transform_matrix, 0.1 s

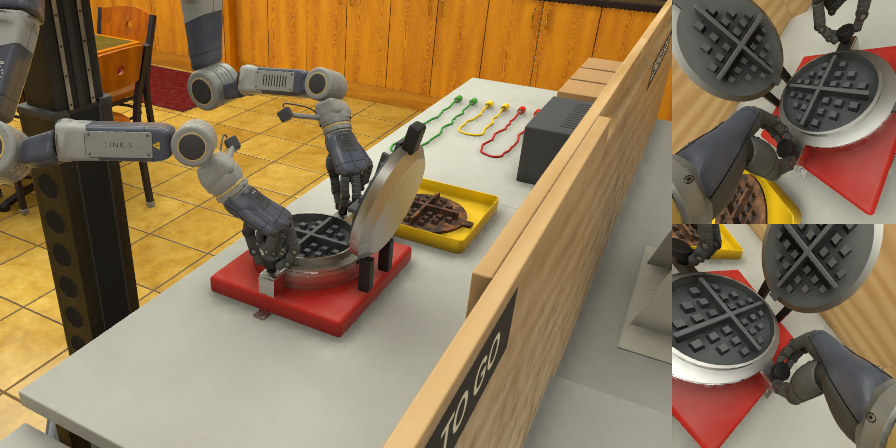R 497 -128 901, 0 0 -100, 94 34 0, 23, tips 14 28 124, 24 67 125, 5 66 125, -10 42 56, -22 42 51. L 497 129 901, 0 0 -100, -82 57 0, 23, tips 14 -28 124, 24 -65 125, 6 -67 125, -10 -43 56, -22 -42 51. Base. Camera 1051 -922 1484, -42 78 -47, 87 49 3
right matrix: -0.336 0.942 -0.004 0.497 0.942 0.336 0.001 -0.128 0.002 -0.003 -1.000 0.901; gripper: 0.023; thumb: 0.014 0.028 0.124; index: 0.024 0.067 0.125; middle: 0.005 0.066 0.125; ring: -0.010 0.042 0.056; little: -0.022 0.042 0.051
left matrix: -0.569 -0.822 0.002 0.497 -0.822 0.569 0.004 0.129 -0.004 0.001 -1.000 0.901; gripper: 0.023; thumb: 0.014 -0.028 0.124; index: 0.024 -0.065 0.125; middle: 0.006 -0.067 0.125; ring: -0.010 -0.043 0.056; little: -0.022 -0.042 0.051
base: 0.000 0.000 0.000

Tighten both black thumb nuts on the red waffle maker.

right matrix: 0.102 0.995 -0.004 0.498 0.995 -0.102 0.003 -0.126 0.002 -0.004 -1.000 0.901; gripper: 0.008; thumb: 0.019 0.050 0.117; index: 0.023 0.057 0.122; middle: 0.006 0.056 0.121; ring: -0.011 0.042 0.056; little: -0.021 0.041 0.052
left matrix: -0.863 -0.505 0.002 0.498 -0.505 0.863 0.004 0.130 -0.004 0.002 -1.000 0.901; gripper: 0.008; thumb: 0.016 -0.048 0.118; index: 0.022 -0.055 0.122; middle: 0.006 -0.058 0.122; little: -0.021 -0.042 0.051
